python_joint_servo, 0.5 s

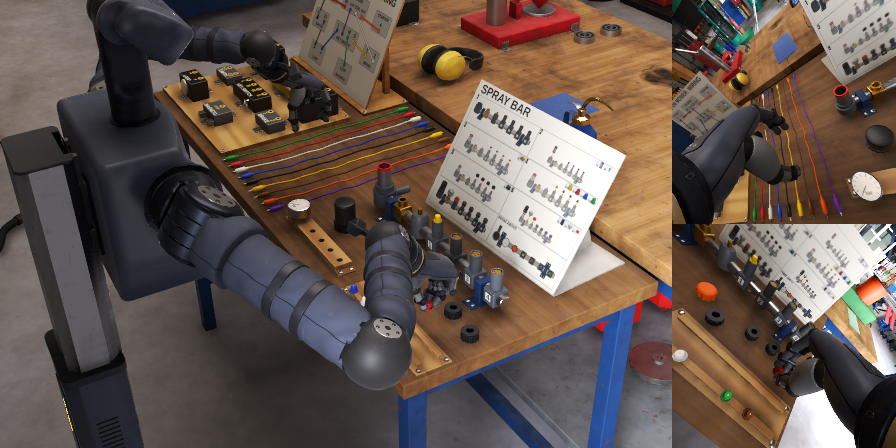R joints 56 66 -76 128 36 -60 58, 470 -214 937, 4 1 -100, 97 24 4, 6, tips 15 35 124, 23 56 126, 7 55 126, -10 41 61, -22 40 55. L joints 92 76 -89 124 59 -73 63, 497 327 1062, 0 0 -100, -98 -18 0, 60, tips 15 -9 124, 24 -84 125, 6 -85 126, -10 -40 66, -21 -39 60. Torso joints 742. Base. Camera -232 -1348 1985, 35 76 -55, 89 -45 -5
right.servo_j([0.981, 1.146, -1.325, 2.234, 0.628, -1.056, 1.014])
right.gripper.move(0.006)
right.move_thumb(0.015, 0.035, 0.124)
right.move_index(0.023, 0.056, 0.126)
right.move_middle(0.007, 0.055, 0.126)
right.move_ring(-0.010, 0.041, 0.061)
right.move_little(-0.022, 0.040, 0.055)
left.servo_j([1.599, 1.328, -1.554, 2.169, 1.032, -1.279, 1.102])
left.gripper.move(0.060)
left.move_thumb(0.015, -0.009, 0.124)
left.move_index(0.024, -0.084, 0.125)
left.move_middle(0.006, -0.085, 0.126)
left.move_ring(-0.010, -0.040, 0.066)
left.move_little(-0.021, -0.039, 0.060)
torso.move(0.742)
base.move(0.000, 0.000, 0.000)

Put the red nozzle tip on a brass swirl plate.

right.servo_j([1.165, 0.824, -1.321, 1.913, 0.863, -1.059, 0.723])
right.gripper.move(0.000)
right.move_thumb(0.016, 0.039, 0.123)
right.move_index(0.023, 0.053, 0.125)
right.move_middle(0.006, 0.053, 0.124)
right.move_little(-0.021, 0.040, 0.055)
left.servo_j([1.598, 1.329, -1.555, 2.169, 1.030, -1.276, 1.103])
left.move_middle(0.006, -0.085, 0.125)
left.move_little(-0.022, -0.039, 0.059)
torso.move(0.743)
